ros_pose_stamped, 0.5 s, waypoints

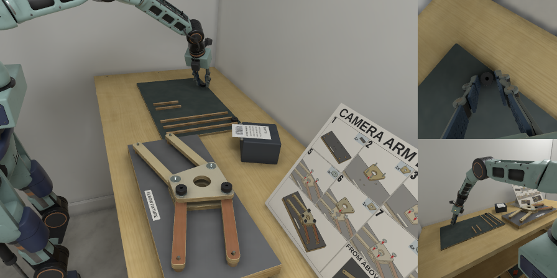R 753 296 36, 30 40 -87, 80 -61 -1, 32. Base. Camera 302 -897 541, 33 78 -53, 93 -36 5
pose: {position: {x: 0.7532, y: 0.2958, z: 0.0358}, orientation: {x: -0.866, y: -0.428, z: -0.231, w: 0.117}}
gripper: {position: 0.0318}
base: {forward: 0.0000, left: 0.0000, turn_left: 0.000}

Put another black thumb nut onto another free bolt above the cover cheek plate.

pose: {position: {x: 0.7534, y: 0.2955, z: 0.0360}, orientation: {x: -0.866, y: -0.428, z: -0.231, w: 0.116}}
gripper: {position: 0.0159}
base: {forward: -0.0001, left: 0.0001, turn_left: 0.000}
